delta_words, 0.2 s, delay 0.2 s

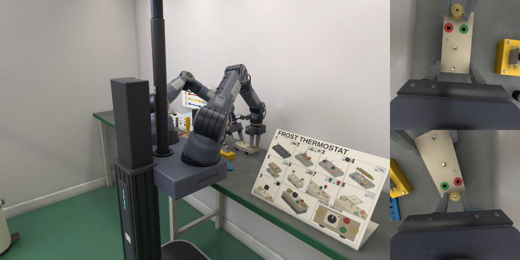R 343 555 1392, 0 100 0, 89 0 46, 31. L 264 577 1478, 29 90 -33, -76 0 -65, 66. Base. Camera 612, 0 31 95, 100 0 0

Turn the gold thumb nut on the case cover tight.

R right 1 ccw 48 close 7 L right 0 tipaway 0 close 5 B500500500
